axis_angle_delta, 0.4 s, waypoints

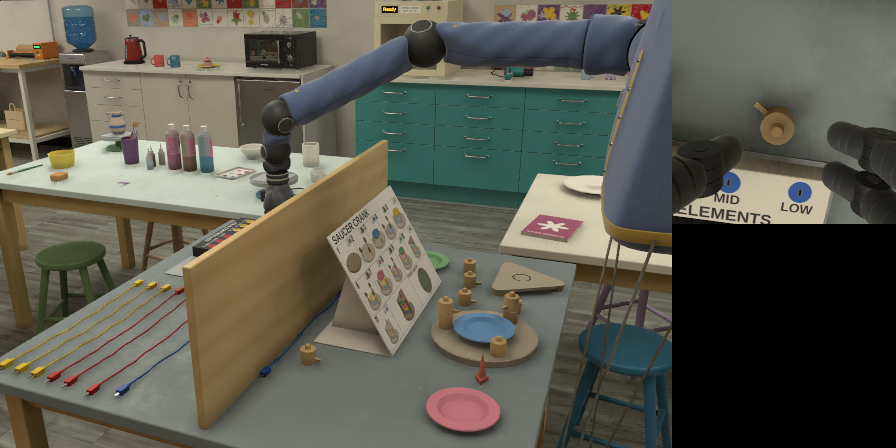R 973 -97 110, -1 0 -100, -4 100 0, 55, tips 0 -40 177, 15 39 178, -15 38 178. Base. Camera 228 1478 786, 33 -88 -34, -94 -34 -2

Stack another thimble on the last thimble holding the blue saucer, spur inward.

position: -0.1 0.1 -1.1; rotation: 0.04 -0.90 0.44 0.6; gripper: 5.6; thumb: 0.0 -0.1 0.0; index: 0.0 0.0 0.0; middle: 0.0 0.0 0.0
base: 0.0 0.0 0.0
